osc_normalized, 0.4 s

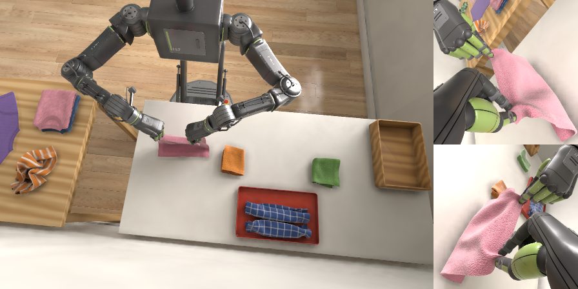R 484 -76 181, 24 1 -97, -1 100 1, 0, tips 15 38 125, 16 54 126, 6 45 63, -10 43 56, -22 42 51. L 486 88 181, 26 -1 -97, 0 100 0, 0, tips 15 -40 126, 16 -56 127, 6 -45 63, -10 -43 56, -22 -42 51. Base. Camera 782 202 1125, -29 -3 -96, -11 99 0

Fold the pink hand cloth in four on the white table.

[-0.169, -0.001, -0.117, -0.002, 0.045, 0.004, 1.00, 0.000, 0.000, 0.000, 0.000, 0.000, 0.000, 0.000, 0.000, 0.000, 0.000, 0.000, 0.000, 0.000, 0.000, 0.000, -0.172, 0.004, -0.117, 0.008, 0.045, -0.001, 1.00, 0.000, 0.000, 0.000, 0.000, 0.000, 0.000, 0.000, 0.000, 0.000, 0.000, 0.000, 0.000, 0.000, 0.000, 0.000, 0.000, 0.000, 0.000]
